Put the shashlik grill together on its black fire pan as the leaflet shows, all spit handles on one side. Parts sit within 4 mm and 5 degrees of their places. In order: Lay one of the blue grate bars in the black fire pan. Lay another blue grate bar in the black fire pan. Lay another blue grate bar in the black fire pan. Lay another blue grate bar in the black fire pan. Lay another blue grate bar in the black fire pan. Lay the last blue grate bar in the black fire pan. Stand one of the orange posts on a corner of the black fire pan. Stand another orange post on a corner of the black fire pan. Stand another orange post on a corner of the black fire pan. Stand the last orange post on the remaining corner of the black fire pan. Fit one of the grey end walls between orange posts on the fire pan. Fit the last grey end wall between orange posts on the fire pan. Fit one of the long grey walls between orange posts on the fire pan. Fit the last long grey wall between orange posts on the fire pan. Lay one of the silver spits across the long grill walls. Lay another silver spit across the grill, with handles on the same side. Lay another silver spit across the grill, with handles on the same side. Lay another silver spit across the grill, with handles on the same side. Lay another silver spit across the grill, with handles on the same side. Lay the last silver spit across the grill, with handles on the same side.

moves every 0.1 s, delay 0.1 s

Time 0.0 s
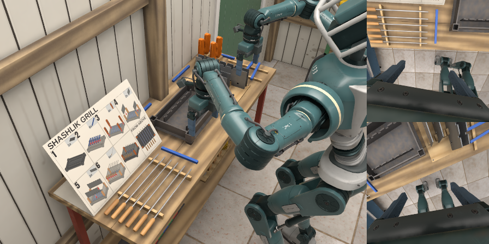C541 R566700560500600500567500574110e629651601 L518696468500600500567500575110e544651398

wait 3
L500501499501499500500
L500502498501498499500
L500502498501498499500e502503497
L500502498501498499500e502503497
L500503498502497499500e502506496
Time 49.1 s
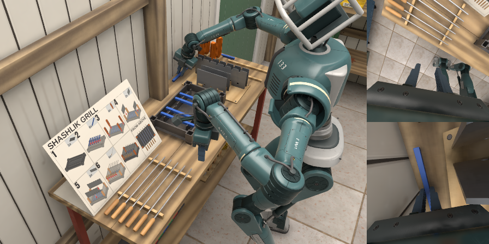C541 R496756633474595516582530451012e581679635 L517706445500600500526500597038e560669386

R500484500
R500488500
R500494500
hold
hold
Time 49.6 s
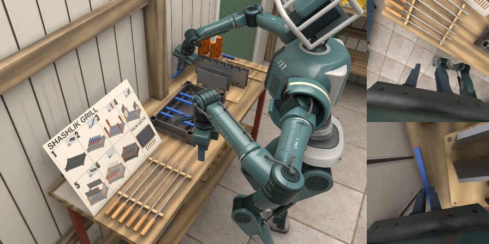C541 R497752633474595516582530451011e582677635 L517706445500600500526500597038e560669386

R500486500
R500471500
R500456500
R502449497
R511448489
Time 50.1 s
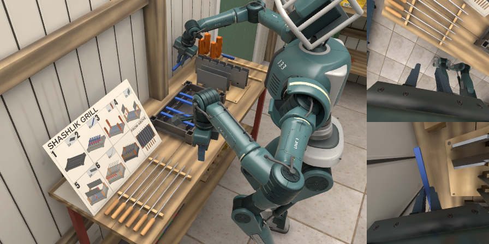C541 R497735633474595516582531451011e585671637 L517706445500600500526500597038e560669386

R521455479
R531472466e520486508
R537489454e517490506
R531500447500506499500
R520504444498513497500
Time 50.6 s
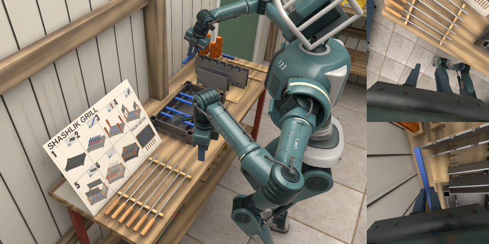C541 R512722613474595517580531448011e592664640 L517706445500600500526500597038e560669386

R507505447497523496500
R499505454496531496500
R494505458494534496500
R491504461494535496500
R490504463494535497500
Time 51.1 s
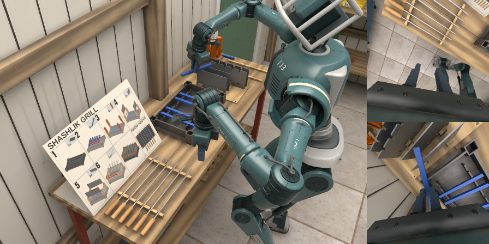C541 R512724588492598518542519411011e572664628 L517706445500600500526500597038e560669386

R490504463493534499500e474501477
R490503462493534500500
R489503461493535500500
R488505459493535501500
R487508459494533502500
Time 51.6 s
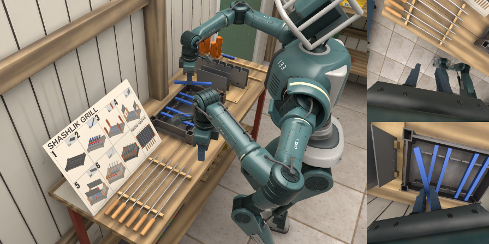C541 R506727566501600506477506403011e559667615 L517706445500600500526500597038e560669386

R488517462495527502500
R489526467496519502500
R493528480498509501500
R497524492
R500514499
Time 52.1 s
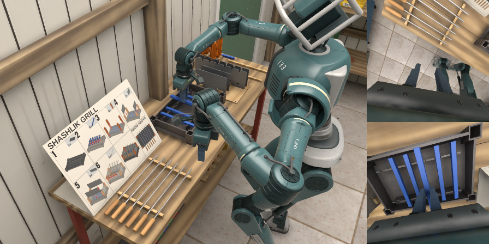C541 R501739552500600500450501413011e553674606 L517706445500600500526500597038e560669386

hold
hold
hold
R500499500500501500500
R500500500
R500505499
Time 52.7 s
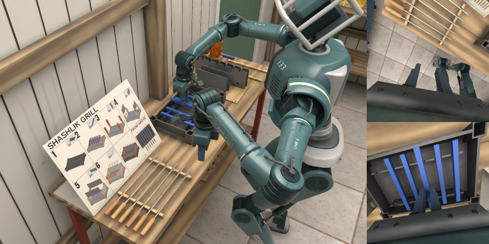C541 R501740552500600500449500414011e553675606 L517706445500600500526500597038e560669386

R500511499500501501500
R500511499
R500508500
R500508500
R500507500
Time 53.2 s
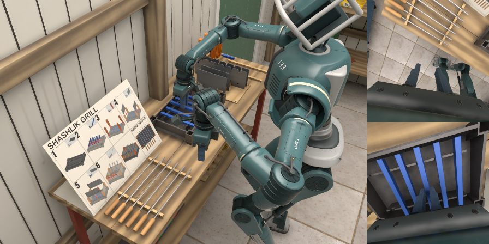C541 R502745552499600500449500414011e553677606 L517706445500600500526500597038e560669386

R500505499
hold
hold
R500500500500500500500
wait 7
R500500500500500500526
hold
hold
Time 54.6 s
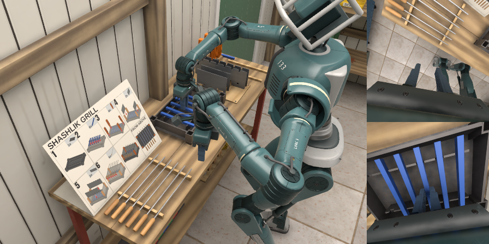C541 R502746552499600501449500414018e553678606 L517706445500600500526500597038e560669386

hold
hold
hold
R500497500
R500486500
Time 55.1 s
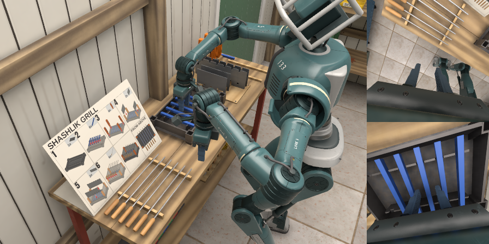C541 R502746552499600501449500414037e553678606 L517706445500600500526500597038e560669386

R500471500
R500457500
R501448502
R505449512
R510457525499500500500
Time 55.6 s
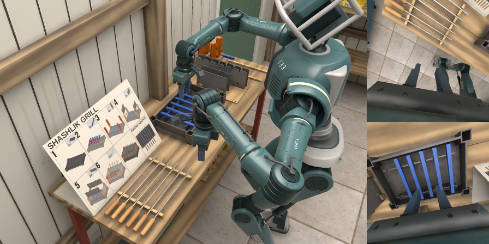C541 R502723554499600501449500414037e554667609 L517706445500600500526500597038e560669386

R516476542
R522493556499500500500
R525500562
R525501562499499500500
R524501561499499500500
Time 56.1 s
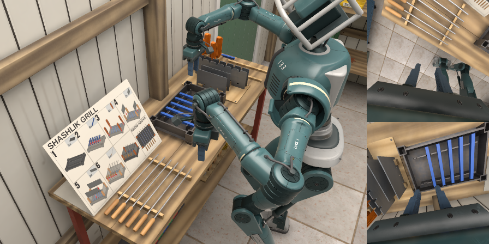C541 R514717583498600498449497414037e574665630 L517706445500600500526500597038e560669386

R524500562499500500500
R524500562499500501500e548500524
R524500561498499501500
R525500561
R525500561499500500500
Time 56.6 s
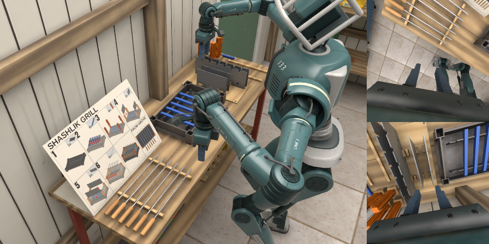C541 R527717618497600495450494414037e601667643 L517706445500600500526500597038e560669386

R524500561499500501500
R524500561499499501500
R524500562499499500500
R524500561499500500500
R524500561499500501500
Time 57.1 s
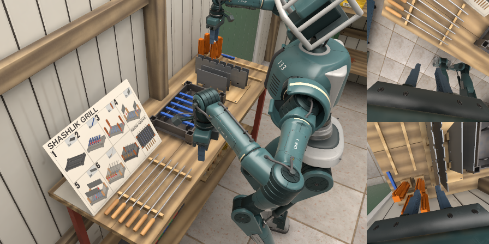C541 R541717652496600492451491413037e617670646 L517706445500600500526500597038e560669386

R524501561499499501500
R523503561e502498499
R521509555499500500500e496498500
R513526536
R506544518
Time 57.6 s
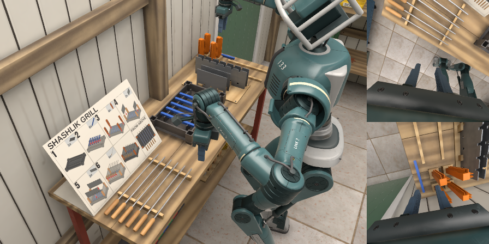C541 R553722681495599489451488414037e619670646 L517706445500600500526500597038e560669386

R501552506
R499550501
R499539500
R500527500
R500514499
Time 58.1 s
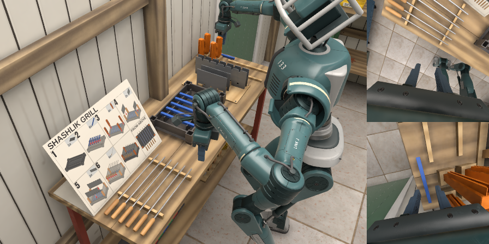C541 R553745683495599490451489413037e616676646 L517706445500600500526500597038e560669386

hold
hold
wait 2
R500501501500500500485
R501509502
R501518503501500500500
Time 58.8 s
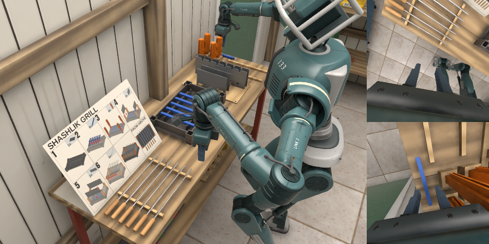C541 R553747683495599490451489413032e616677645 L517706445500600500526500597038e560669386

R501522502
R501521501
R501517501
R500512500
hold
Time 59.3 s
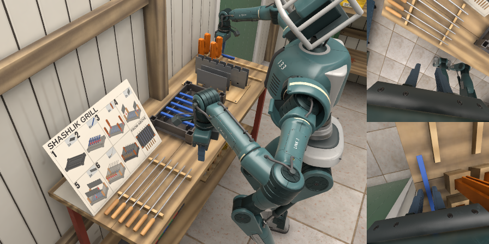C541 R554757684495599491451490413022e613680645 L517706445500600500526500597038e560669386

R500502500
hold
R500500500
R500499500500500500478
hold
